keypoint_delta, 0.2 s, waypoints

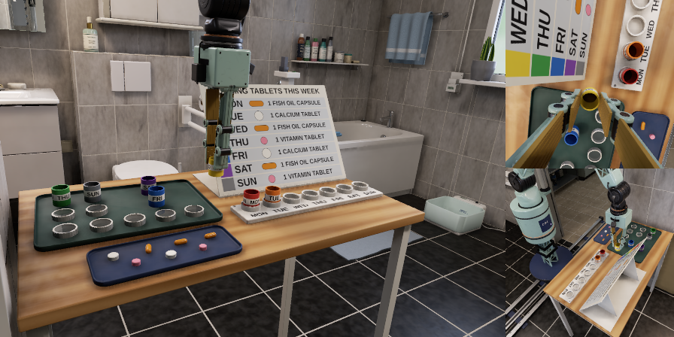R -70 238 833, -2 100 1, 50 2 -86, 35. Camera 356, 2 30 95, 100 -6 0

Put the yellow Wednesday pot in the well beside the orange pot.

R553500497508500490499498505
